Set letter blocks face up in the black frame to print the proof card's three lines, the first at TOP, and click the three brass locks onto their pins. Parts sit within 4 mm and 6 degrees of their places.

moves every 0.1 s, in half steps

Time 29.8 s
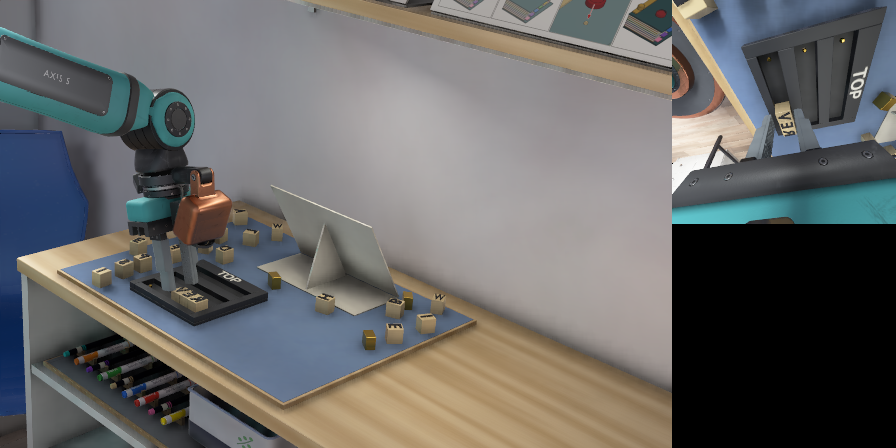C521 R454664604519596482571500571029

R535468501511528497500
R568476505520550497500
R594488506530570497500
R617494508534586498500
R628498508537596501500
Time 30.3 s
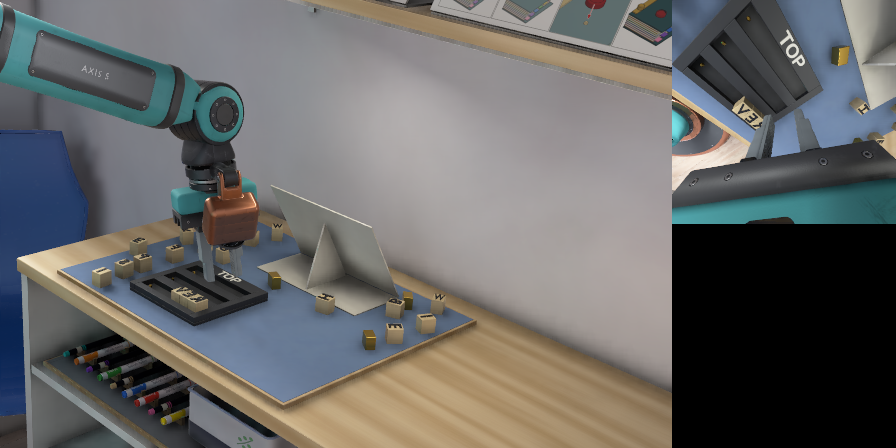C521 R471660606514599492594489532029

R631498508536600502500
R630498506534600505500
R624498505531594507500
R611498505527584510500
R587502504522566510500
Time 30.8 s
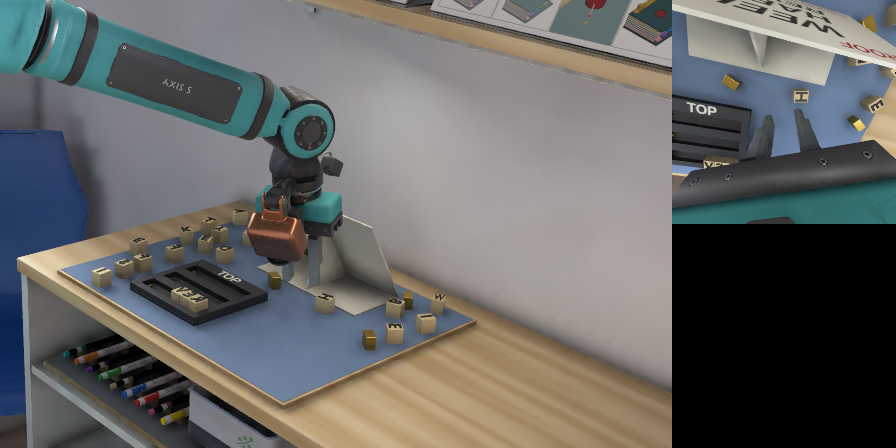C521 R498660607508599507592495462029

R561506504515548507500
R534510502509528505500
R515510503505514502500
R504506500
R500502500
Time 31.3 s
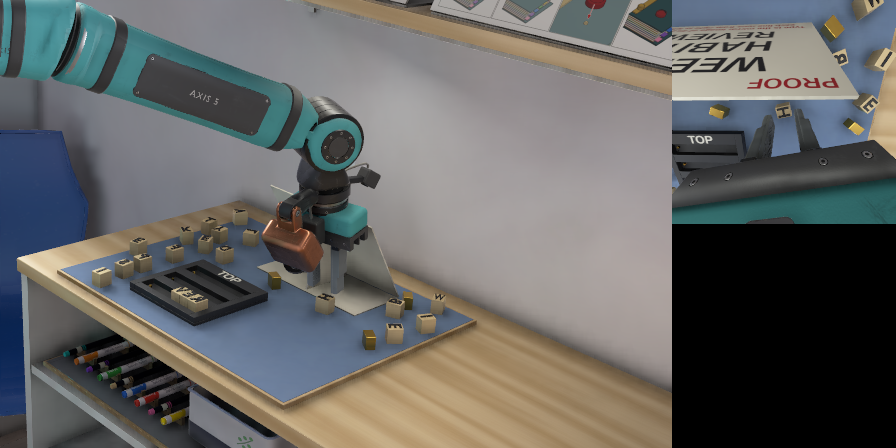C521 R505663608507599512584501446029

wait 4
R496498500
hold
hold
R498496501
hold
hold
hold
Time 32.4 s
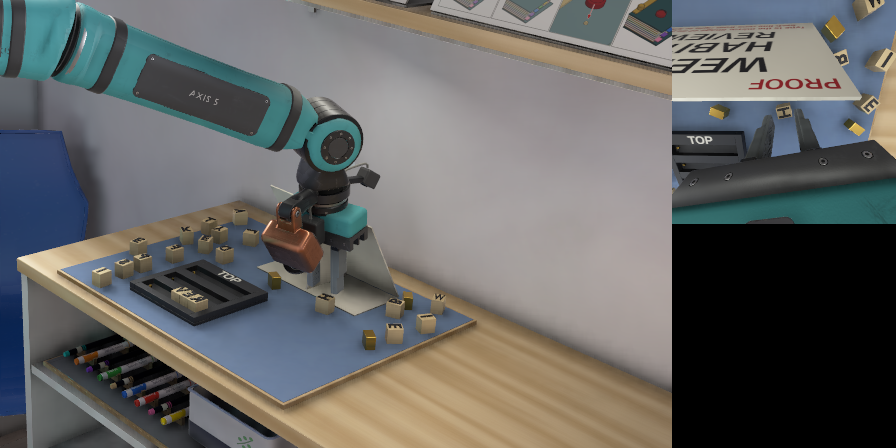C521 R505663608507599512584500446029

R497504499
R498510501
R498518501
R498524501
R497524499
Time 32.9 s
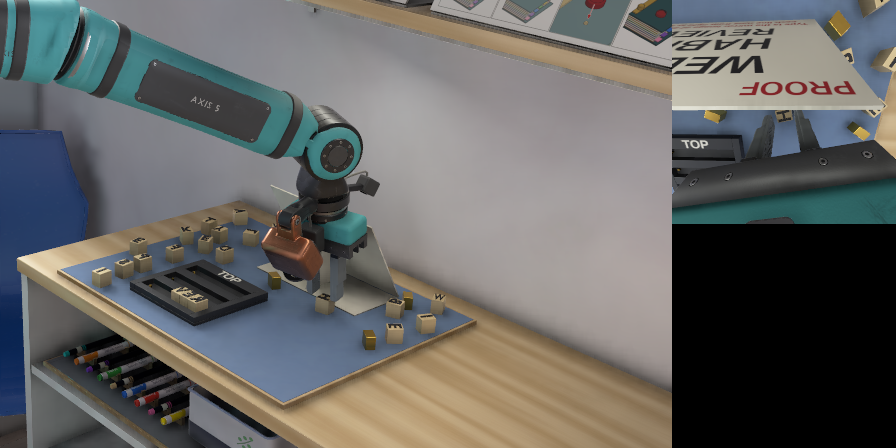C521 R505666608507599512584500446029

R497522499
R497514499
R497508499
hold
hold
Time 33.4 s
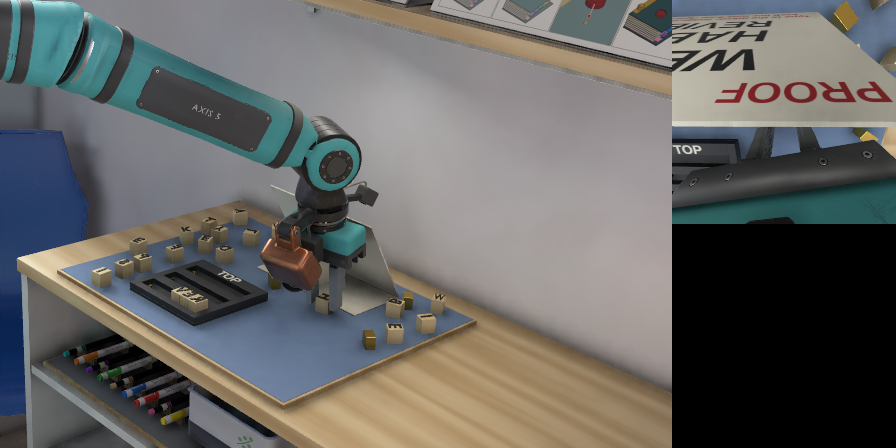C521 R505669608507599512584500446029

R497496499499500498471
hold
hold
R498498501500500500500
hold
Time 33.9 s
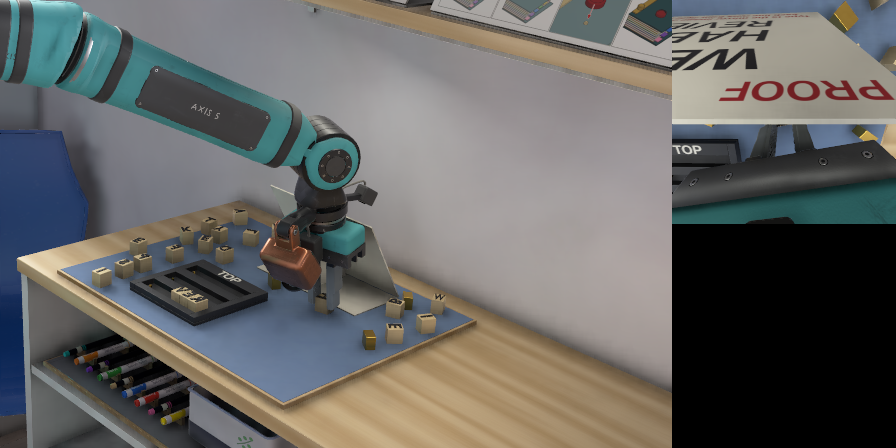C521 R505669608508599512584500446021

hold
R497486499
R497474499
R497458499
R497450499500498500500
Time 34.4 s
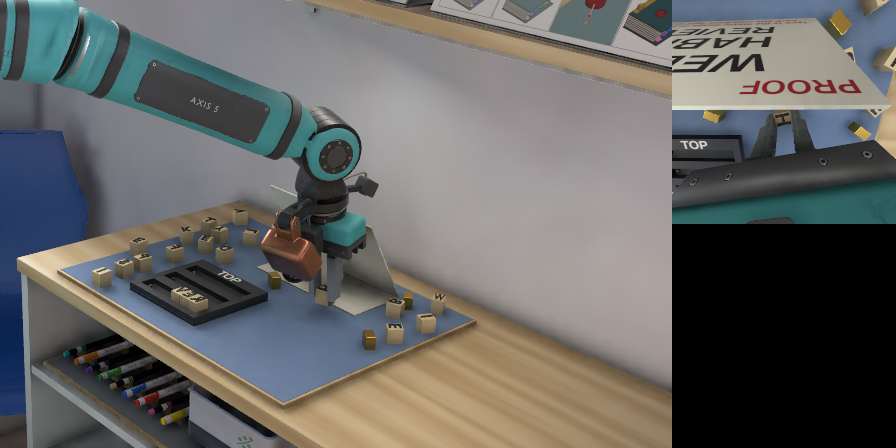C521 R504665608508599512584500446021

R494454499499484498500
R487462499495464496500
R480472498491440493500
R474480498490420489500
R471486497489408489500
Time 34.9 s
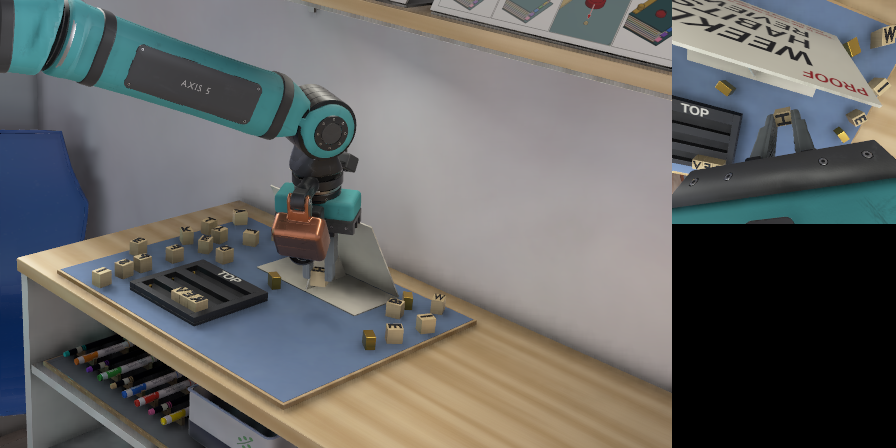C521 R501659608508599510598494481021

R468492498489402490500
R468494498487400491500
R468496497486398492500
R468496498485396491500
R467496497488396492500
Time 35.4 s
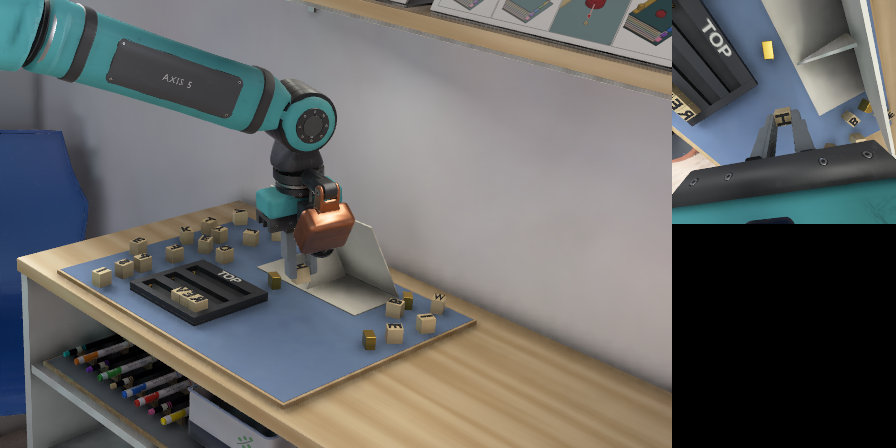C521 R496658607508599506588490547021

R467496498488398493500
R468496496486398495500
R468498498486398494500
R469498498487396495500
R468498498487396497500
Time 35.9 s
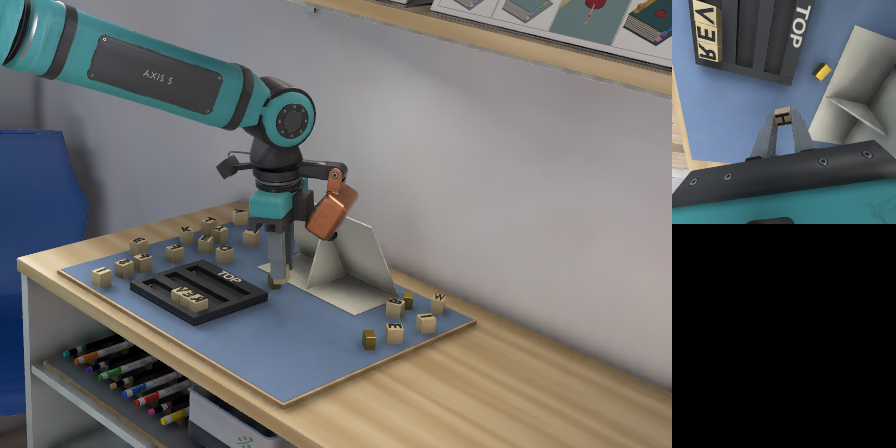C521 R489658607509600502522496597021

R468496498487396498500
R467498497486398498500
R468498496486398500500
R468496497486398500500
R467496498487396502500
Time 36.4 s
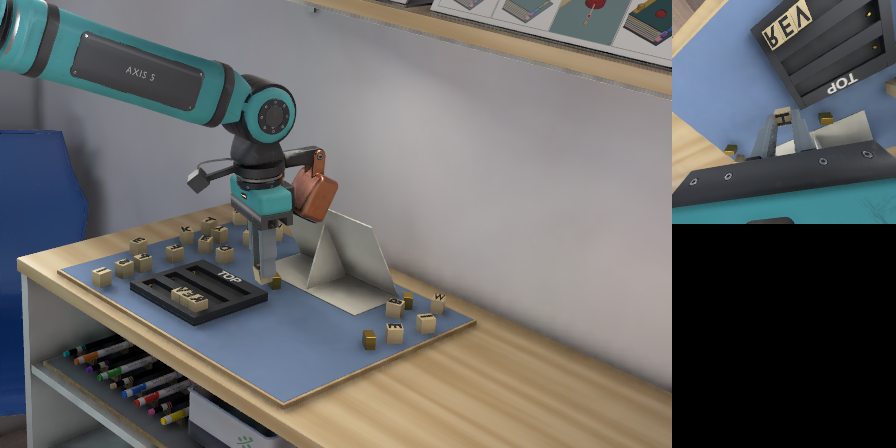C521 R482658607509600498448506586021

R468496497486396502500
R468498497486398502500
R469498497486398503500
R468498497486398505500
R469498496487396505500
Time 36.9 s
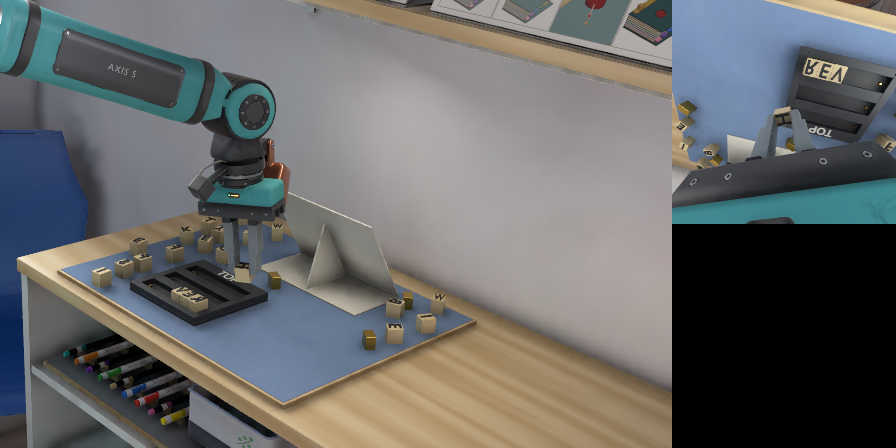C521 R475658606509599495404510525021

R469498496485396505500
R469498497485398507500
R468498498486400506500
R470498498487408508500
R474498496488418507500
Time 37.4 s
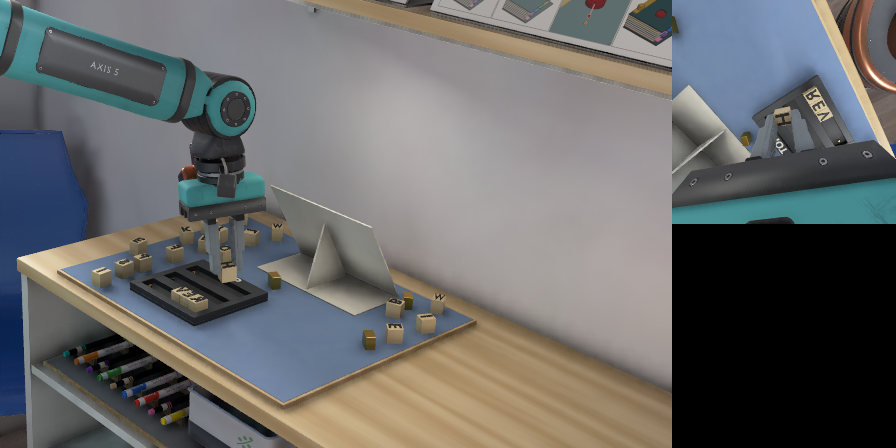C521 R470658606510599492409506458021

R479502497490436507500
R485508498492452505500
R491510498496470502500
R494510498497484500500
R496506499
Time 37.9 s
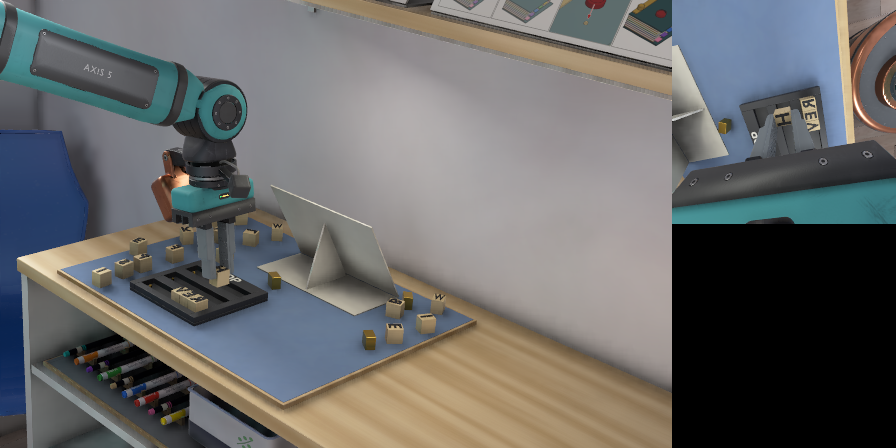C521 R467660605510599490429500429021

R497502500500498500500
hold
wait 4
R500498497
hold
hold
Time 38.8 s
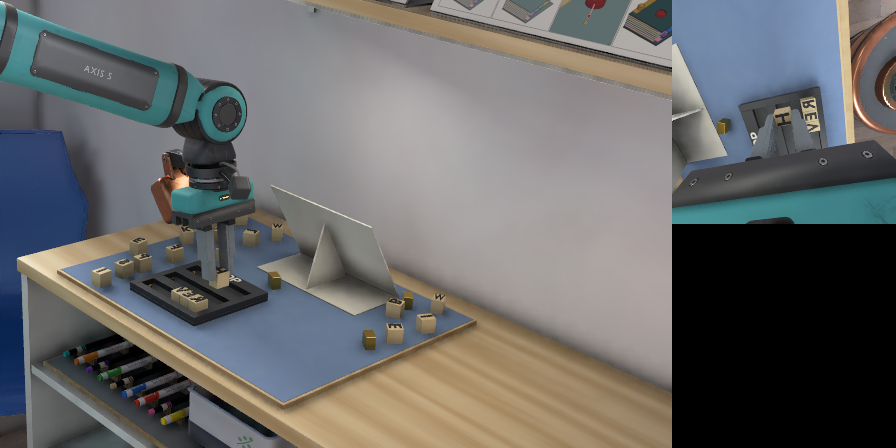C521 R467660605510599490430500429021

hold
R500504500
R499510501
R499520501
R499526501
R499526499
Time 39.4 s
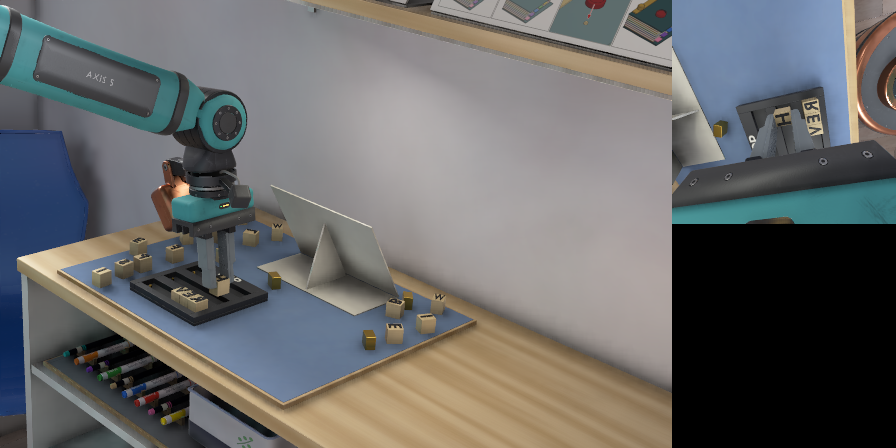C521 R467664606510599490430500429021

R499524499
R500518497
R500514497
R500510497
hold
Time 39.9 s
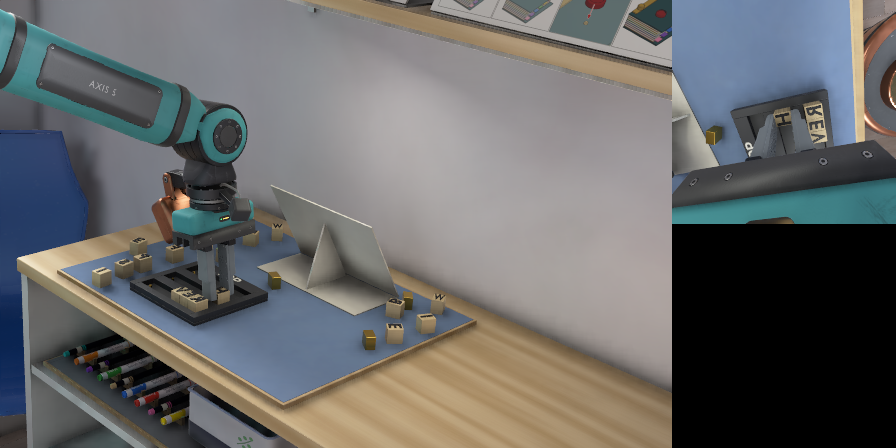C521 R467668605510599490430500429021

hold
hold
R500498500500498500510
R500498500500498500508
hold
hold
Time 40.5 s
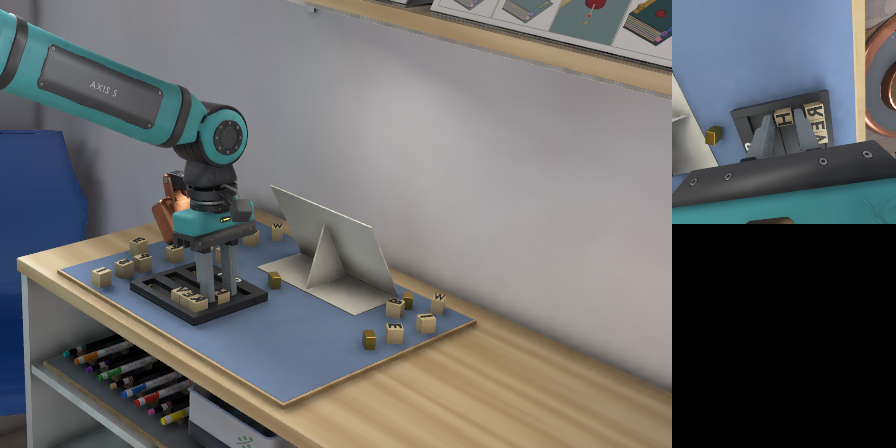C521 R467668605510599490430500428029

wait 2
R499490499
R499482499
R499472499
R497468503
R498466518500494500500
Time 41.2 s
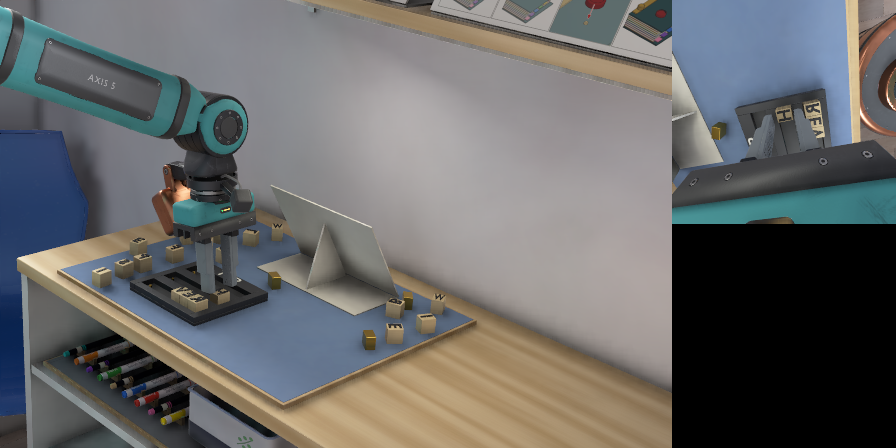C521 R467664606510599490430500428029

R501468541500488500500
R505478575500476500500
R509486608501466501500
R512494637501456502500
R516496649501450502500
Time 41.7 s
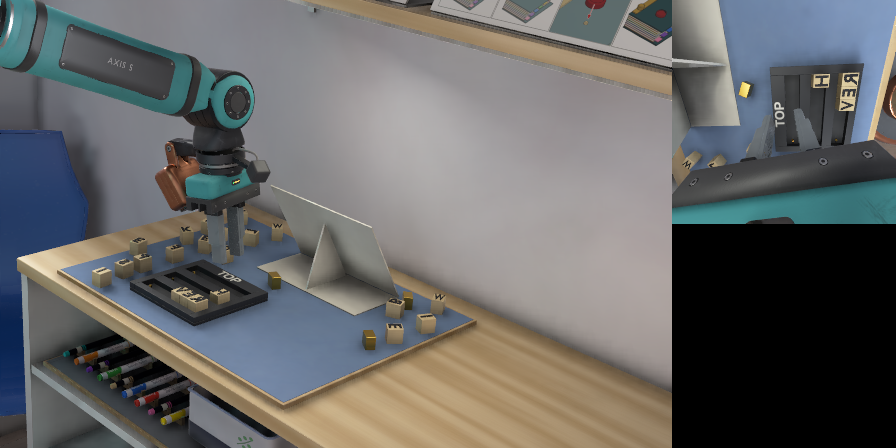C521 R469660626511599493448500415029

R522496653501448502500
R530498653500448500500
R541498651502450499500
R546500647502450499500
R548498632502454499500
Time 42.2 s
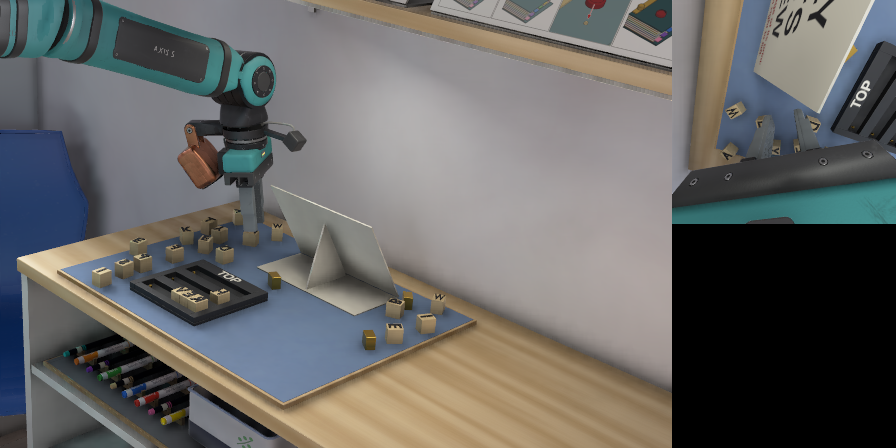C521 R477660658513599497483499401029

R544500611502460498500
R537502582502470498500
R526508556502478498500
R515510532502486500500
R508510516
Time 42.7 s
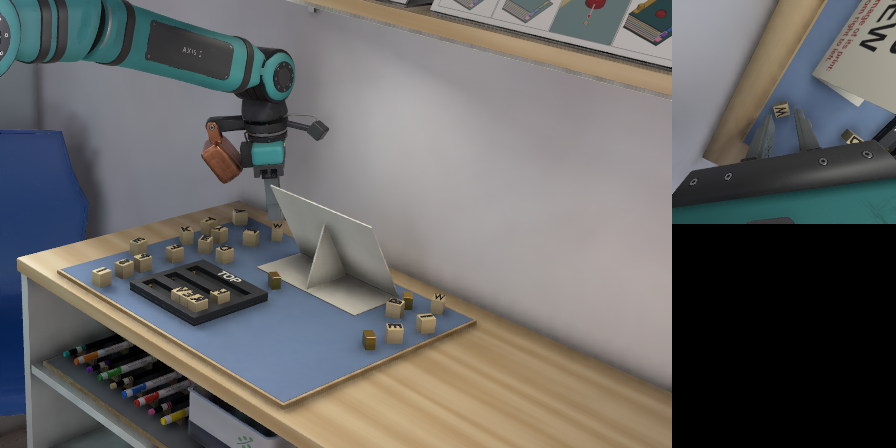C521 R484662673514599500502500400029

R502506504
hold
hold
hold
R500502500
R502508500
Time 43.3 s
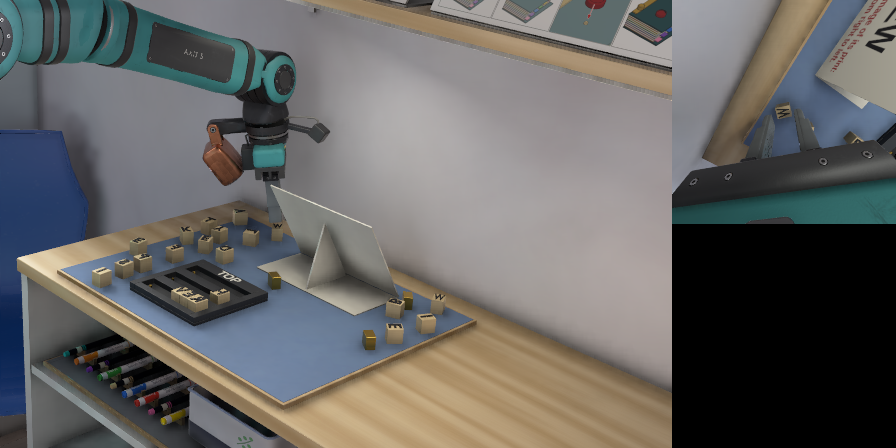C521 R484663674514599501503500400029

R502518500
R500524498
R498526498
R498522498
R498514498
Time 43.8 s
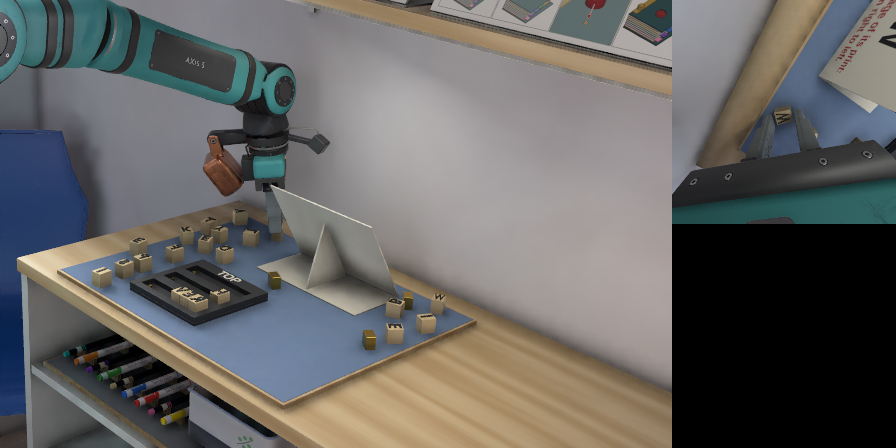C521 R484667674514599501502500400029

R500508500
hold
hold
R498498498500500500471
hold
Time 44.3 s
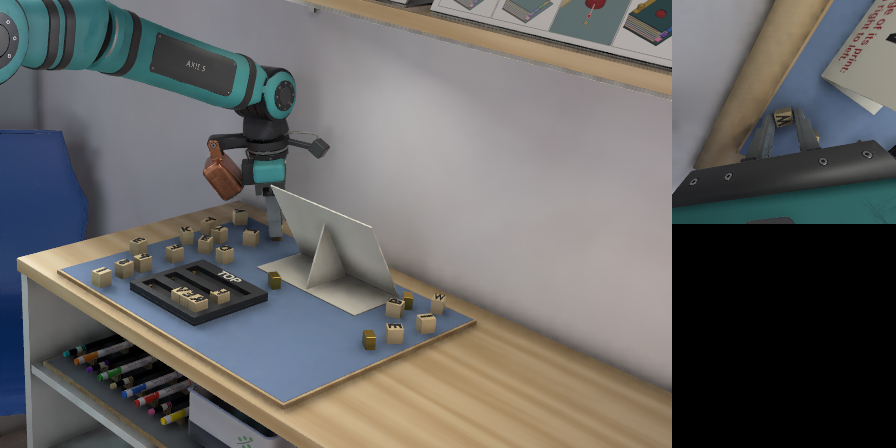C521 R484669674514599501502500400021

hold
hold
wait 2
R500486498
R500474498
R500458498
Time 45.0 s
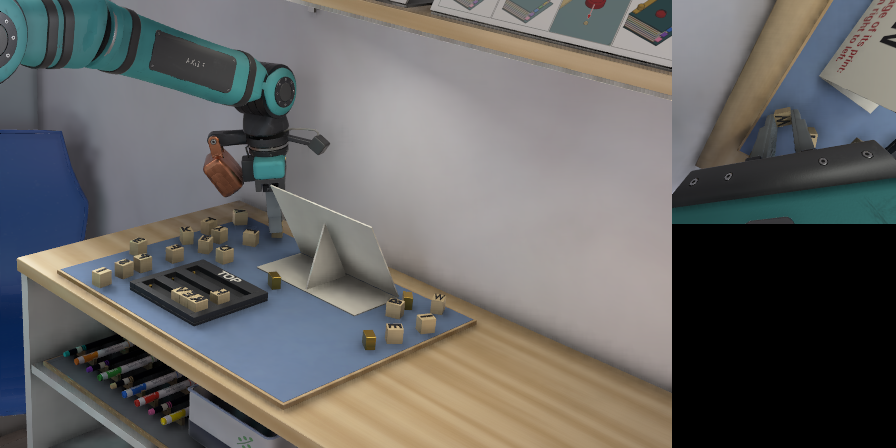C521 R484667674514599501502500400021

R498452496
R491452480500506500500
R479458457500516500500
R464470419500530500500
R451480386500542500500
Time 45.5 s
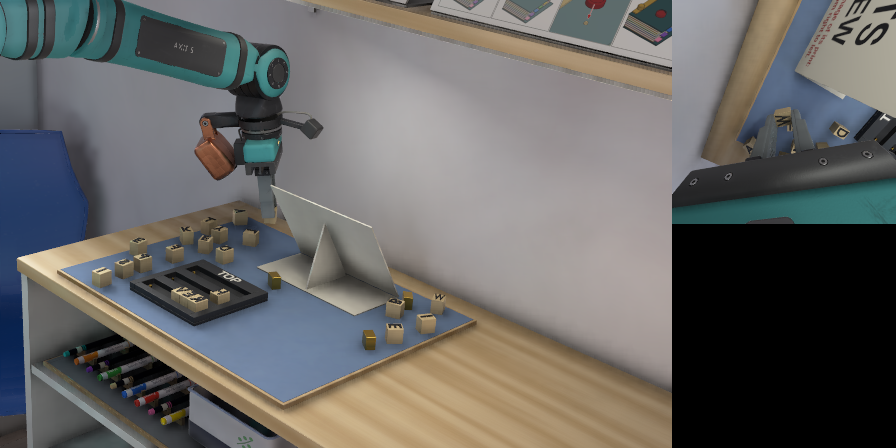C521 R480659665514599499491500400021

R443486359500550500500
R444488346500556502500
R460492337500560502500
R480494335499562502500
R500498344498558501500
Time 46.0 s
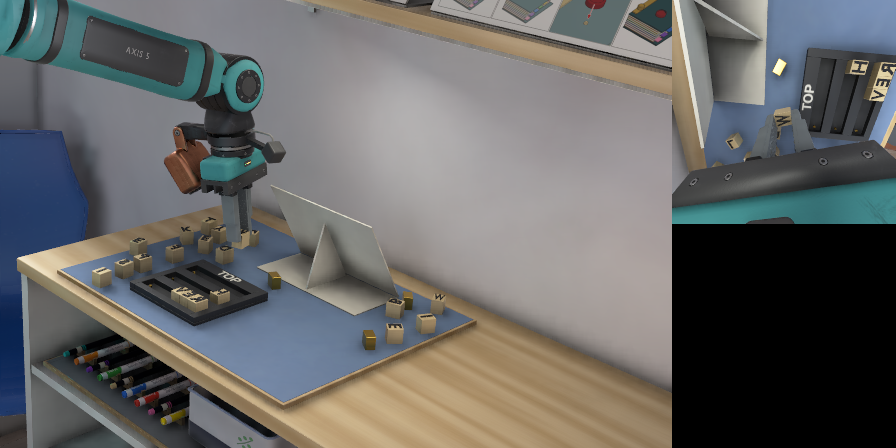C521 R472657632511599494451501413021

R510500359497554499500
R512504389497542499500
R511508420497532500500
R507512455
R504512478500508500500
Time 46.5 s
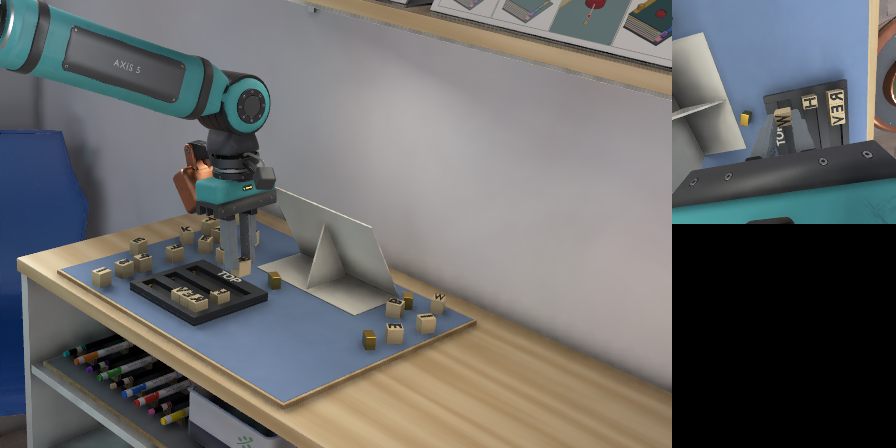C521 R474659613510599491431500428021

hold
R499502496500502500500
hold
hold
hold
R500502500
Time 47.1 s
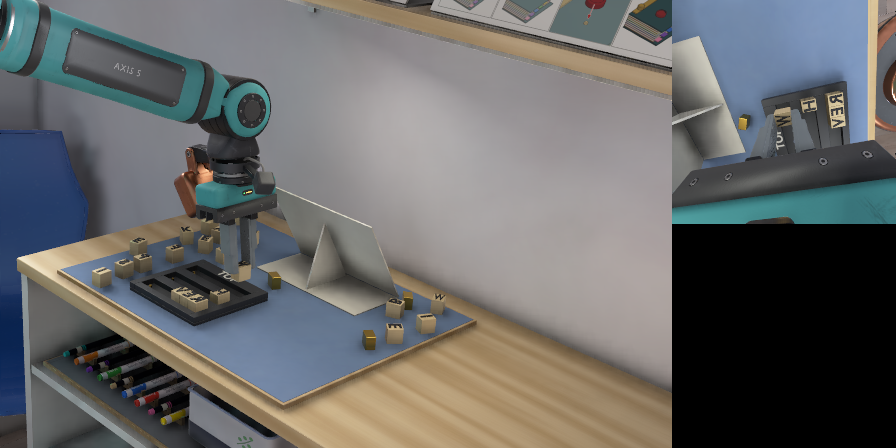C521 R474660612509599490430500429021

R501510501
R501520501
R499526501
R497526500
R499524499
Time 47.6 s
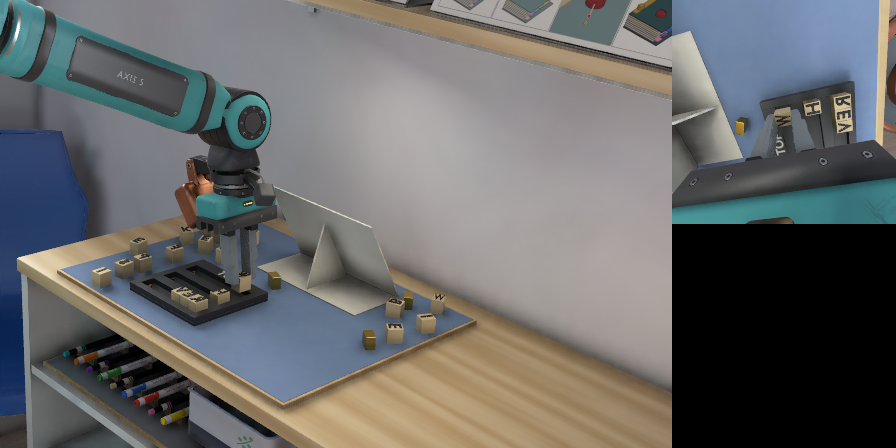C521 R474665613509599490430500429021

R500520497
R500516497
hold
R499504499
hold
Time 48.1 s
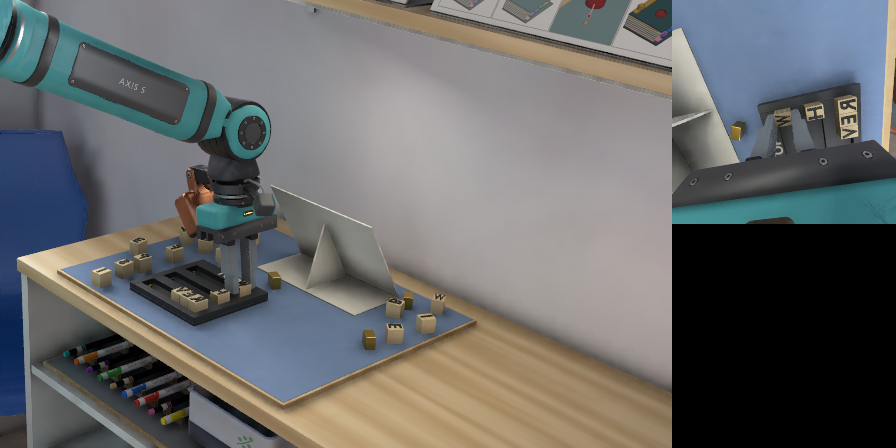C521 R474668612509599490430500429021

hold
hold
R500498500501500501510
R500498500501500501508
hold
R499498499
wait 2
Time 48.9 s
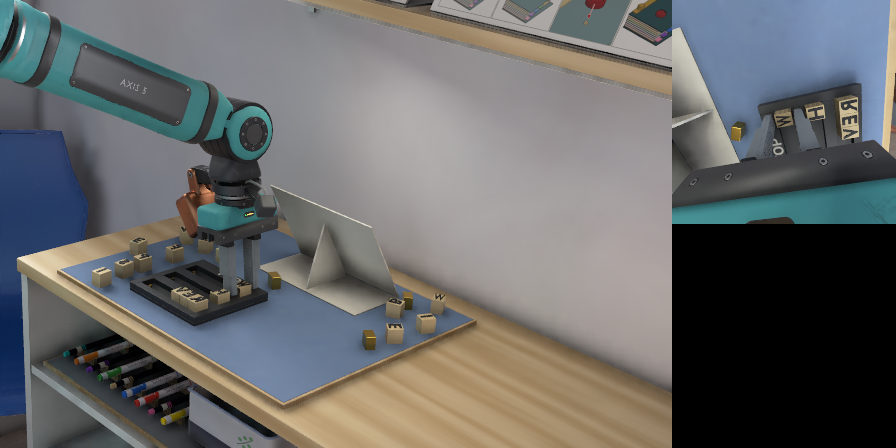C521 R475668612509599491430500429029

R499490499
R499482499
R499472499
R500466497
R516464490504506499500
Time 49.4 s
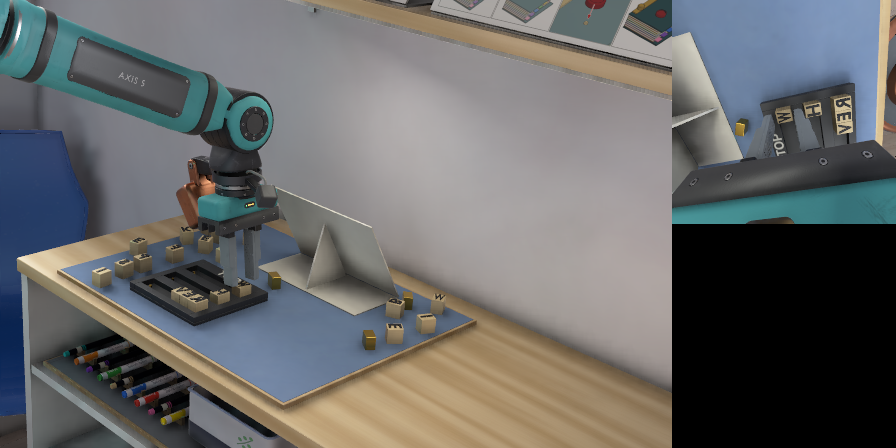C521 R475664612509599491430500429029

R537462478508514500500
R571466458518526501500
R601470441526538505500
R625474429532546507500
R636476423533550510500
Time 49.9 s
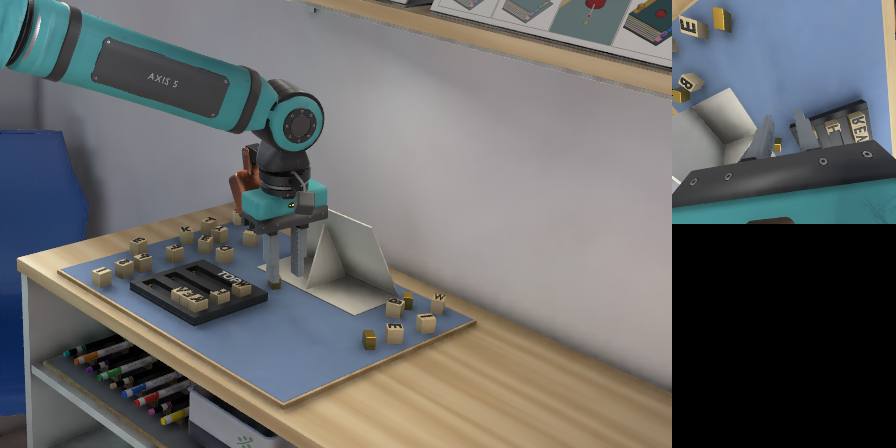C521 R493658602505600505415507448029

R642480424533552512500
R643486428531552515500
R636500443524550515500
R623516458518544515500
R593528477511534513500
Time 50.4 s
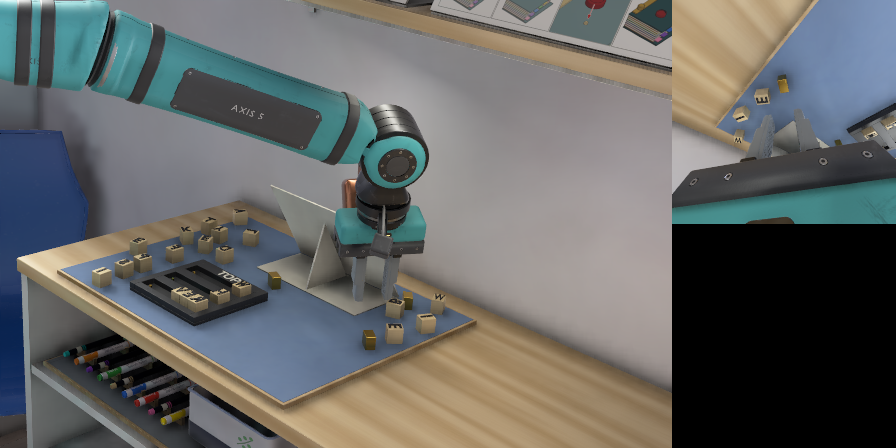C521 R520657590499597523402504480029

R563532488506524509500
R533526495501514504500
R512518497
hold
R498502500
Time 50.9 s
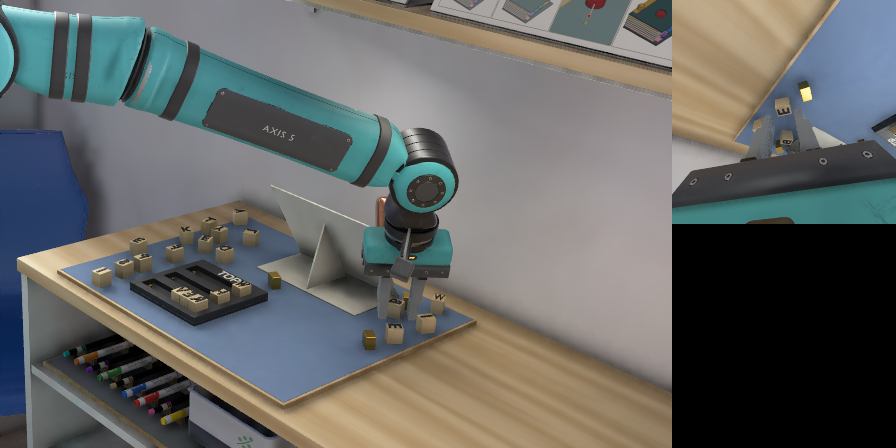C521 R529662588498597526400500492029

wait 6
R496496500
hold
hold
R498502502
R500510502500498500500
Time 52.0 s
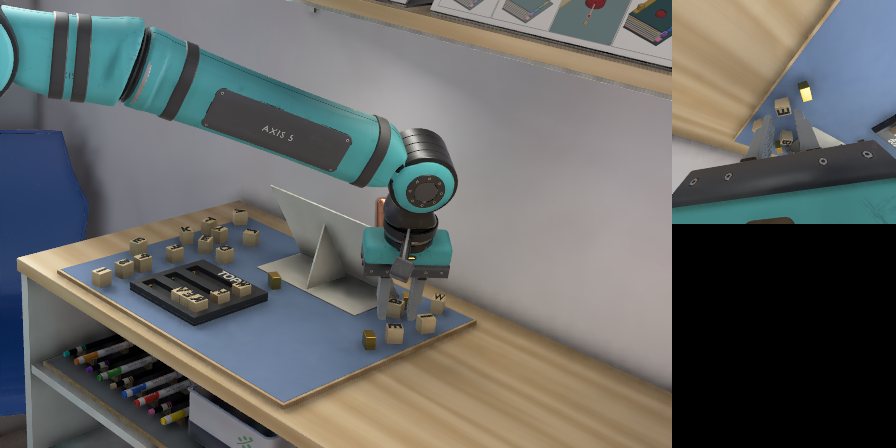C521 R529663588498597525400500491029

R500518502
R498524500
R498524500
R498520500
R498514500
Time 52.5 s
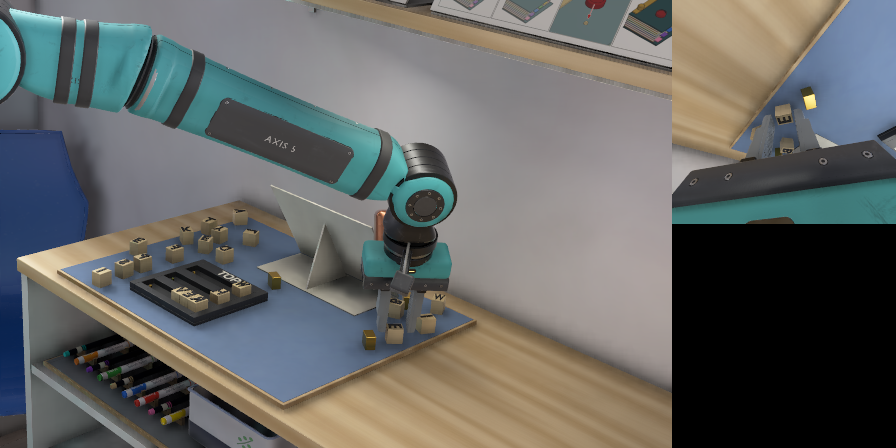C521 R529668588498597525400500491029

hold
hold
R498498500
R498498500500498500471
hold
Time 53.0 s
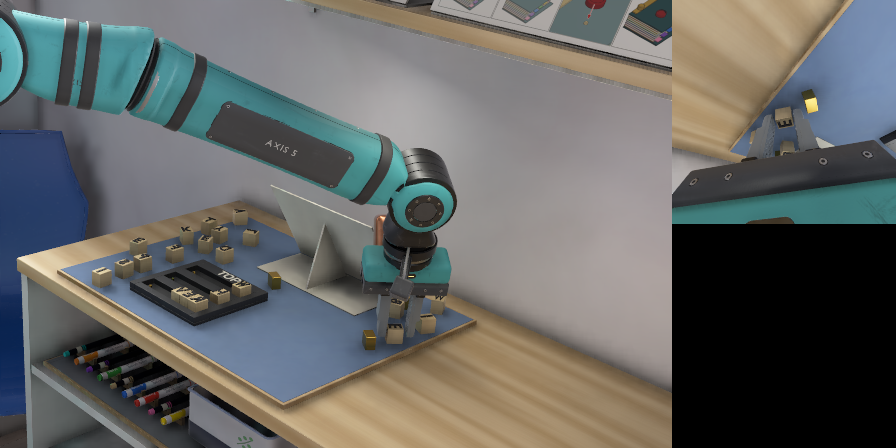C521 R529669588497597525400500490027

hold
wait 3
R498486500
R498474500
R498458500
R494450499500504500500
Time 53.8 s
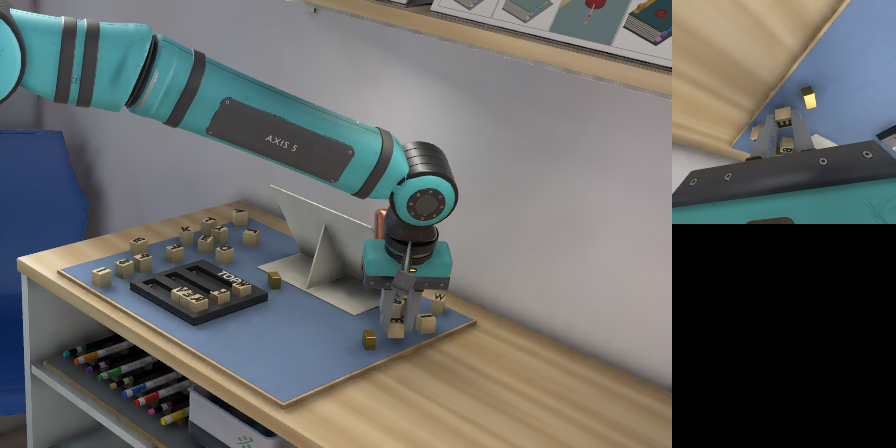C521 R529666588497597525401500490021

R482448500500514502500
R466452501498530504500
R440460502494552506500
R420470504492572508500
R407478511490586509500
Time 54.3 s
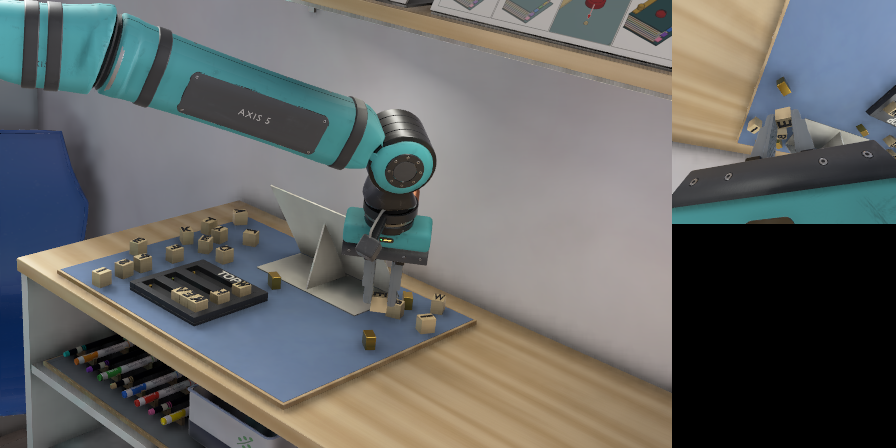C521 R521657589501597523401497516021

R401486517489592508500
R402492527488596508500
R406496531489598505500
R412498537491600504500
R419498541490600501500
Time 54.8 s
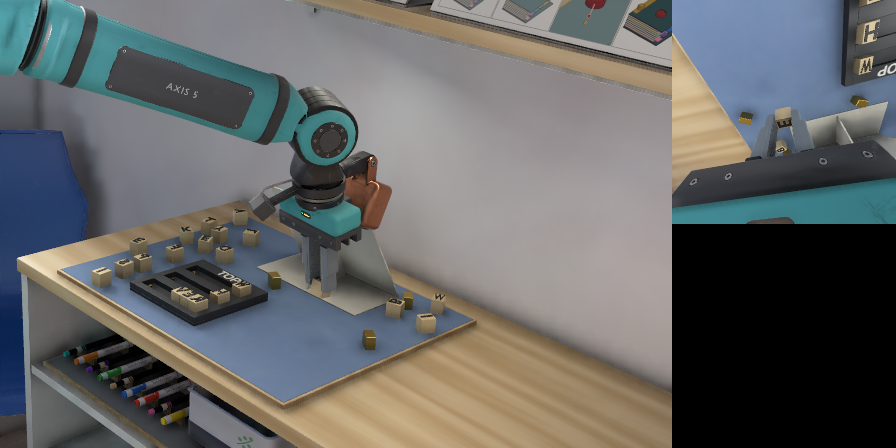C521 R501656594508599512436496577021

R425498547490600500500
R428500550491600499500
R428502553493598495500
R429502552494598492500
R429502551495598489500
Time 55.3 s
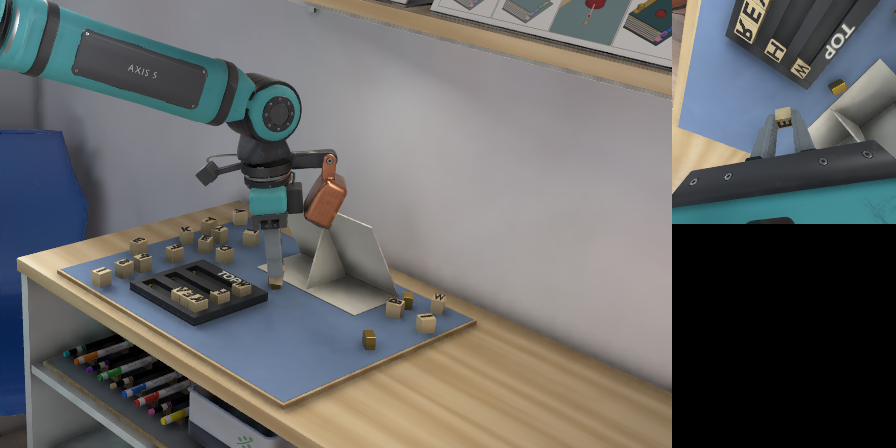C521 R485656605514599497504503600021

R430502549495596486500
R437502545497588486500
R446502538497576486500
R459506530499558489500
R468510521499542491500
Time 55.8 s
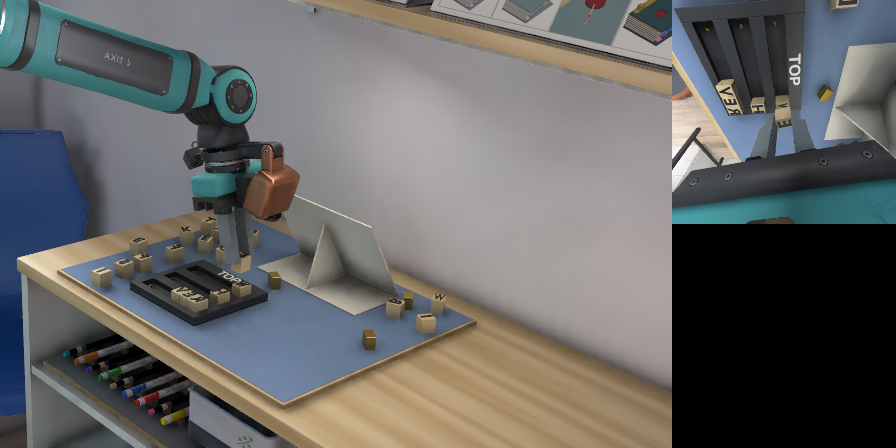C521 R473657614518597484561501579021

R481512512501526494500
R488512505500514497500
hold
R497502500
hold
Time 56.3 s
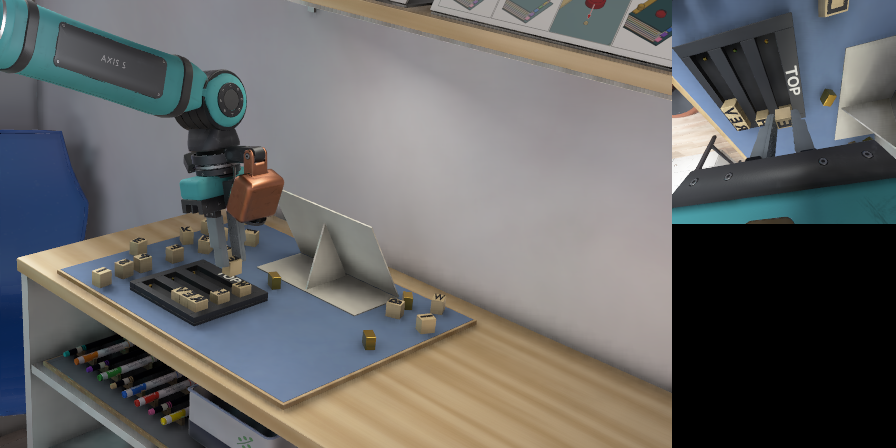C521 R470660616518597482570500571021

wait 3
R501498499
hold
hold
R499498499
hold
hold
R499504499
R500510500499500499500
